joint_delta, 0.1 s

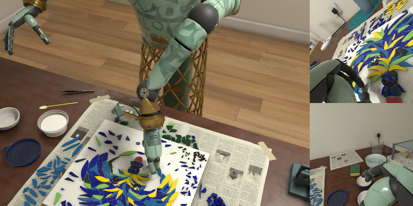R joints 171 19 -33 134 -57 30 83, 406 -277 233, 48 57 -66, 74 -67 -3, 81, tips 13 -10 103, 18 89 104, 3 90 105. L joints 108 0 25 76 85 45 -63, 511 138 34, 0 0 -100, -81 -58 0, 4, tips 15 -26 91, 16 -49 92, 6 -37 55. Torso joints 624. Camera 954 335 725, -67 -28 -69, -39 92 0

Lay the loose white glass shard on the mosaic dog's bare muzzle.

L483503490494474477501496t501495498i501504498m500500500
